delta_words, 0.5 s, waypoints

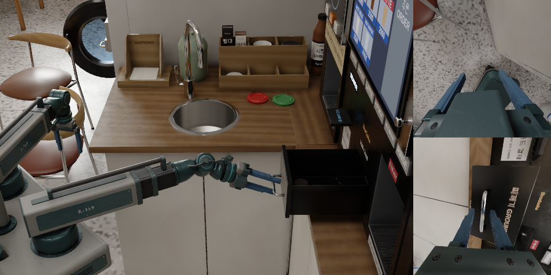R 184 1045 1302, 93 36 -3, 36 -93 -2, 36. L -597 1199 1766, 0 100 -1, 97 0 -25, 80. Camera 1959, -2 55 84, 100 3 0

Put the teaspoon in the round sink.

R left 38 up 1 away 1 tipaway 0 L up 2
